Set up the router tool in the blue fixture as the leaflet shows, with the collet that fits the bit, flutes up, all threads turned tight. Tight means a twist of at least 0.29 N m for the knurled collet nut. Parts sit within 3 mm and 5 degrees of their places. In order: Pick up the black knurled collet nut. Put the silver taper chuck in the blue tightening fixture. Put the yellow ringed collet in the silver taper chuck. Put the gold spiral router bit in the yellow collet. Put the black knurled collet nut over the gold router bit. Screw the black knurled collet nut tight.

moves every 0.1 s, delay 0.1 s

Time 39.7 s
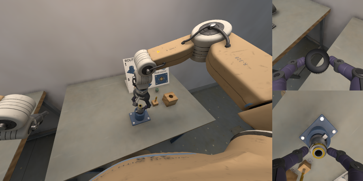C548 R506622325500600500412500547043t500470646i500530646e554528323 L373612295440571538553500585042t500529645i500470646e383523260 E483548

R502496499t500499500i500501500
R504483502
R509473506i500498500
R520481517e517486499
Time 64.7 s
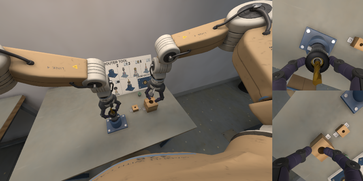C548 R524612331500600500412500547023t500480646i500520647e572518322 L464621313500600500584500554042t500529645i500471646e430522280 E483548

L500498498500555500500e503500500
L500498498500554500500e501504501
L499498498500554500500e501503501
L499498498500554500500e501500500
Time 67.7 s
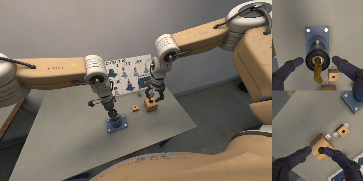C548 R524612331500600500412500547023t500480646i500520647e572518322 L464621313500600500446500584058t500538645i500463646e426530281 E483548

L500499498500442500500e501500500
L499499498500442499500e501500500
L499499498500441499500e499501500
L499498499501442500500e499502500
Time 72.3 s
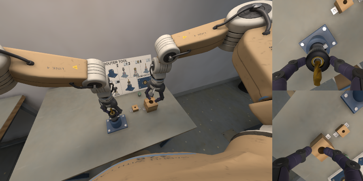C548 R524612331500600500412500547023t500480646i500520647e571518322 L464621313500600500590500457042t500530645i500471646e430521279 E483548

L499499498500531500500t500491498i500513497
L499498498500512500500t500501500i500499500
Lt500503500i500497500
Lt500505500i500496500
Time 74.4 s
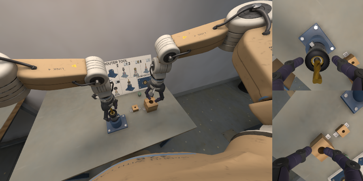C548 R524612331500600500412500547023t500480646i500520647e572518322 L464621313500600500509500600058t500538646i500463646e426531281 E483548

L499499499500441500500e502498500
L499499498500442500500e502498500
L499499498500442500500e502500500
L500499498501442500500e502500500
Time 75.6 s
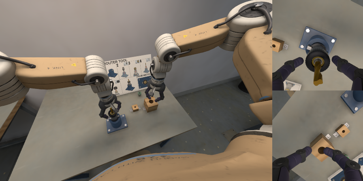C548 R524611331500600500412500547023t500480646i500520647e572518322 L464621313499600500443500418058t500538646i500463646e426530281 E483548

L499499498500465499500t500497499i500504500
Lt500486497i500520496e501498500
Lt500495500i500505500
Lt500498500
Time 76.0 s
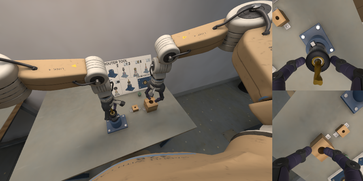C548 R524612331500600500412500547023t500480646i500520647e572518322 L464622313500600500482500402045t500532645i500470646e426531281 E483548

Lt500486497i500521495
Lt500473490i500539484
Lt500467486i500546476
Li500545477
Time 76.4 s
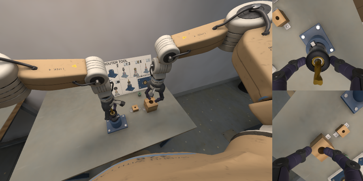C548 R524612331500600500412500547023t500480646i500520647e572518322 L464622313500600500481500402042t500530645i500471646e426531281 E483548

Lt500466486i500547476
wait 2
L500498498500522500500
L500498498500545500500
L500498498500554500500e505486498
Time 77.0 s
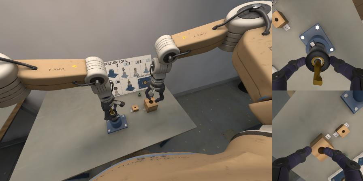C548 R524612331500600500412500547023t500480646i500520647e572518322 L465622313500600500452500413042t500530645i500471646e427529281 E483548

L500498498500555500500
L500498498500554501500
L500498498500555500500
L499498498500555500500
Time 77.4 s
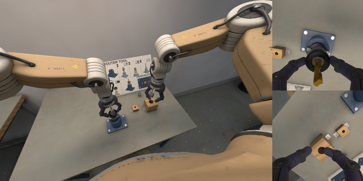C548 R524612331500600500412500547023t500480646i500520647e572518322 L465621313500600500403500476042t500530645i500471646e429523280 E483548

L499498498500553500500
L500498498500554500500e503499500
L500498498500555500500e500504501
L499498498500555500500
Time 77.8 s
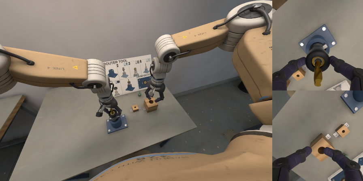C548 R524612331500600500412500547023t500480646i500520647e572518322 L465621313500600500410500544042t500530645i500471646e430522280 E483548

L499498498500554500500e502500500
L499498498501554501500e500504501
L499498498501555500500
L499498498500555500500e501500500
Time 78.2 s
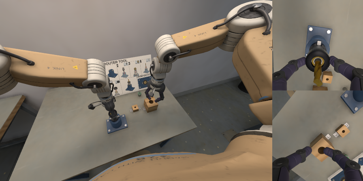C548 R524612331500600500412500547023t500480646i500520647e572518322 L464621312500600500469500595042t500530645i500471646e430521280 E483548

L499498498500555501500e500504501
L499498498500553500500
L499498498500554500500e501500500
L499498498500554500500e500501500
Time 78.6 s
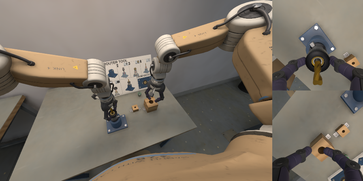C548 R524612331500600500412500547023t500480646i500520647e572518321 L464622312500600500548500588042t500530645i500471646e430522280 E483548

L499498498500554500500e500504501
L499498498500554500500e500503501
L499498498500554500500e501500500
L499499498501554500500e501500500
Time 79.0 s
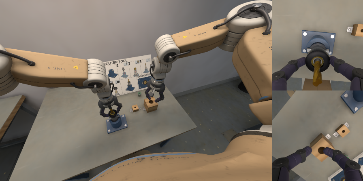C548 R524612331500600500412500547023t500480646i500520647e572518321 L464622313500600500597500526042t500530645i500471646e430522280 E483548

L499498498500554500500e501500500
L499498498500555500500e501500500
L499499498500550500500t500474491i500537484
L499498498500531500500t500491498i500514497
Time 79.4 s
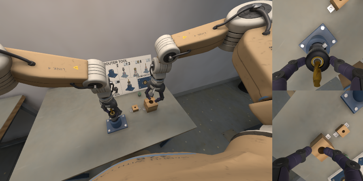C548 R524612331500600500412500547023t500480646i500520647e572518322 L464622313500600500586500449042t500530645i500471646e430521279 E483548

L499498498500512500500t500501500i500499500
Lt500503500i500497500
Lt500505500i500496500
Lt500506500i500494500
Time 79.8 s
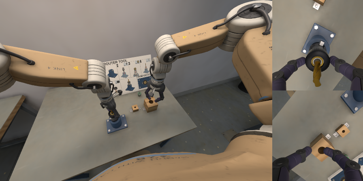C548 R524612331500600500412500547023t500480646i500520647e571518322 L464622313500600500574500433048t500533645i500468646e431520279 E483548

hold
Lt500502500i500497500
hold
hold
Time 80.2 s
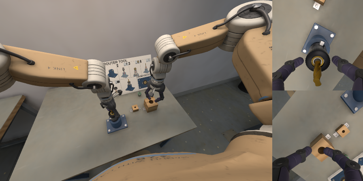C548 R524612331500600500412500547023t500480646i500520647e572518322 L464621313500600500574500433058t500538645i500463646e431520279 E483548

L500499498500475500500
L500499498500451500500
L499499498500442500500
L499499499501442500500
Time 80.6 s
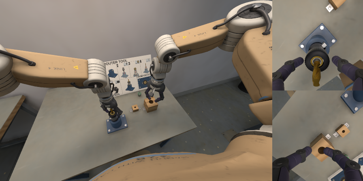C548 R524612331500600500412500547023t500480646i500520647e572518322 L464622313500600500599500484058t500538645i500463646e429524280 E483548

L500499498501442500500
L500499498500442500500
L500499498500442500500
L499499498500442500500e499508501
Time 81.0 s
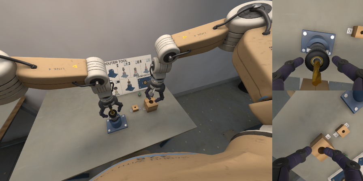C548 R524612331500600500412500547023t500480646i500520647e572518322 L465622313500600500568500573058t500538645i500463646e427530281 E483548

L499498498501442500500
L500498498501441500500e500501500
L499499498500442500500e502498500
L499499499500442500500e502499500
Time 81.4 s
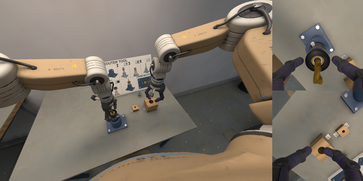C548 R524611331500600500412500547023t500480646i500520647e572518322 L465621313500600500499500600058t500538645i500463646e426530281 E483548

L499499498500440500500e501501500
L499499498500441499500e501500500
L499498498500440499500e500499500
L499499498500440500500
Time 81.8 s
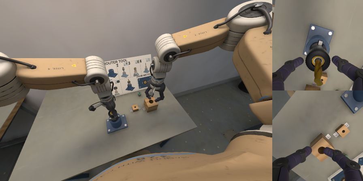C548 R524611331500600500412500547023t500480646i500520647e572518322 L464621313500600500422500563058t500538645i500463646e426530281 E483548

L500499498500441500500e501504501
L499499499500441500500e503498500
L499499499501442500500e502499500
L499499498501441500500e501501500
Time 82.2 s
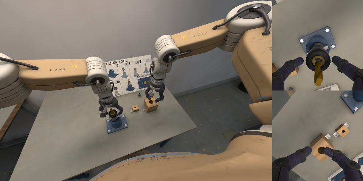C548 R524612331500600500412500547023t500480646i500520647e572518322 L465622313499600500405500469058t500538645i500463646e426531281 E483548

L499498498500442499500e501500500
L499498498500442499500e501501500
L499498498500440500500e502500500
L499499498500445500500t500495500i500506500
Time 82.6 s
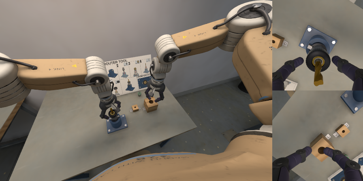C548 R524612331500600500412500547023t500480646i500520647e572518322 L465621313500600500453500412058t500538645i500463646e427530281 E483548

L499499498501466500500t500497500i500504499
L499499498501487500500t500487498i500520496
Lt500496500i500505500
L500499498t500500501i500500501
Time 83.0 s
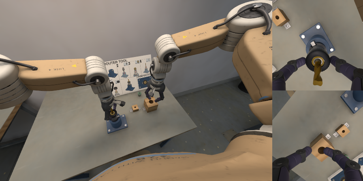C548 R524612331500600500412500547023t500480646i500520647e572518322 L465621313499600501482500402045t500532646i500470646e426532281 E483548

Lt500488498i500519496
Lt500474492i500537486
Lt500467487i500546477
hold
Lt500466486i500547476
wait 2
L499499498500522500500e503492499
L500499498499545500500
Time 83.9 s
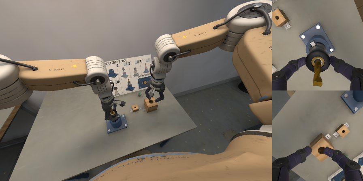C548 R524611331500600500412500547023t500480646i500520647e572518322 L465621313499600501477501403042t500530645i500471646e426530281 E483548

L500498498499553500500
L499499498500554500500
L499499498500555500500
L499498498500554500500
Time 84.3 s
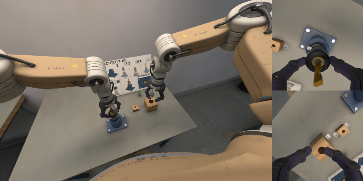C548 R524611331500600500412500547023t500480646i500520647e572518322 L465621313500600501415500447042t500530645i500471646e428525281 E483548

L499499498500554500500e508487498
L499499498500554501500e508491499
L499498498500554501500
L499499498500554500500e502500500
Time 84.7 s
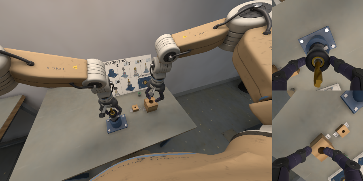C548 R524612331500600500412500547023t500480646i500520647e572518322 L464622313500600500403500525042t500530645i500471646e430522280 E483548

L499499498500554500500e499504501
L499498498500554500500
L499499498500554501500e503500500
L499499498501554501500e501504501
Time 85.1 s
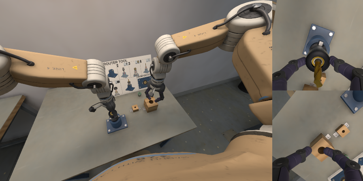C548 R524612331500600500412500547023t500480646i500520647e572518322 L464622312500600500451500587042t500530645i500471646e430522280 E483548

L499499498500554500500e499504501
L499499498500556500500e499501500
L499499498500555500500e501501500
L499499498501554500500e501500500
